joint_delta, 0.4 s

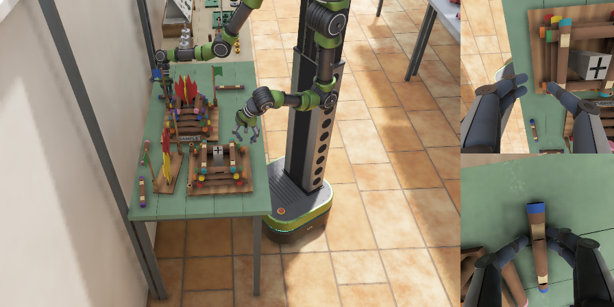R joints 43 23 57 33 -87 78, 487 -532 839, -6 -9 -99, -56 -82 11, 29, tips 0 -23 145, 12 23 146, -12 22 147. L joints -1 -12 129 24 -84 146, 416 173 1013, 0 0 -100, 78 -63 0, 30, tips 0 24 145, 12 -23 147, -12 -23 147. Torso joints 748. Base. Camera 1108 1252 2203, -35 -62 -71, -85 52 -4

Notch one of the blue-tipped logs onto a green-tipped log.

R500501494498503498478t500504500i500493500m500493500 L499501500499500501499t500500500i500501500m500500500 B500500500
